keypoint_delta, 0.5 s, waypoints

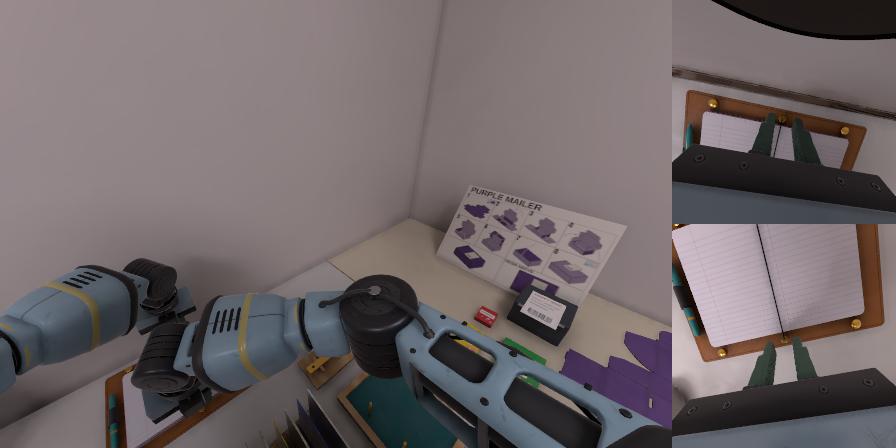R -272 544 255, -15 97 18, 78 1 63, 24. L -404 541 415, -15 97 17, 77 1 63, 24. Base. Camera 596, 0 49 87, 100 0 0

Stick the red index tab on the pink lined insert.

R519466533515503461531509428 L485424431522506476522506476 B500500500
